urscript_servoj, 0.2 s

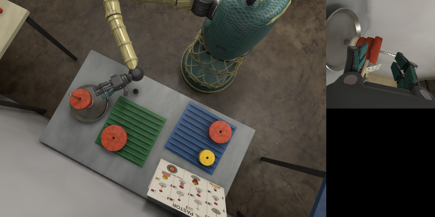R joints 104 68 67 121 0 83 12, 806 -458 170, 86 -51 -4, 2 -4 100, 73. Torso joints 467. Base. Camera 815 -28 1229, -11 -8 -99, -51 86 -1
servoj([1.8070, 1.1850, 1.1753, 2.1188, -0.0010, 1.4536, 0.2161])
rq_move(90)
set_torso([0.467])
set_base([0.000, 0.000, 0.0000])

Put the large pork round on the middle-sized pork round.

servoj([1.8324, 1.1518, 1.1377, 2.1177, -0.0464, 1.4369, 0.2716])
set_torso([0.468])
set_base([0.000, 0.000, 0.0001])
